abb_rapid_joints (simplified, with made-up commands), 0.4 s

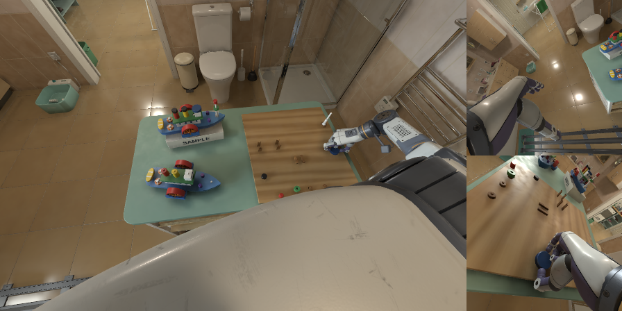R joints -6 61 -2 48 110 -75 -112, 324 -618 7, 0 0 -100, 50 87 0, 24, tips 16 20 106, 17 74 107, 6 44 74, -10 40 66, -22 39 59. L joints -49 78 99 113 95 -103 11, 338 506 532, 0 0 -100, -100 0 0, 96, tips 15 12 123, 21 -106 124, 4 -106 125, -13 -107 122, -28 -104 102. Torso joints 872. Base. Head -23 60. Camera 111 -26 706, 46 -19 -87, -39 -92 0
T_ROB_R: MoveAbsJ [-5.8,60.7,-2.4,48.2,110.3,-75.2,-112.4], v10, fine, tool0;
T_ROB_R: g_MoveTo 24.2;
T_ROB_R: Set_thumb [16.5,19.6,106.2];
T_ROB_R: Set_index [16.7,74.0,107.2];
T_ROB_R: Set_middle [6.4,43.7,74.1];
T_ROB_R: Set_ring [-9.8,40.2,65.9];
T_ROB_R: Set_little [-21.6,39.1,59.4];
T_ROB_L: MoveAbsJ [-48.6,78.3,99.4,112.5,94.5,-103.0,11.2], v10, fine, tool0;
T_ROB_L: g_MoveTo 96.0;
T_ROB_L: Set_thumb [15.0,12.0,123.1];
T_ROB_L: Set_index [21.1,-105.7,124.2];
T_ROB_L: Set_middle [3.9,-106.2,125.3];
T_ROB_L: Set_ring [-12.6,-106.9,121.5];
T_ROB_L: Set_little [-28.2,-104.4,102.2];
Set_torso [871.9];
Set_base [0.0,0.0,0.0];
Set_head [-23.0,60.1];

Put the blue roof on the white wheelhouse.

T_ROB_R: MoveAbsJ [-5.4,60.4,-2.6,47.7,110.1,-75.1,-112.8], v10, fine, tool0;
T_ROB_R: g_MoveTo 19.0;
T_ROB_R: Set_thumb [17.1,24.3,105.5];
T_ROB_R: Set_index [17.6,68.0,106.5];
T_ROB_R: Set_middle [6.4,43.7,71.1];
T_ROB_R: Set_ring [-9.9,40.2,63.0];
T_ROB_R: Set_little [-20.5,39.1,57.4];
Set_base [0.0,0.1,0.0];
Set_head [-22.9,60.0];
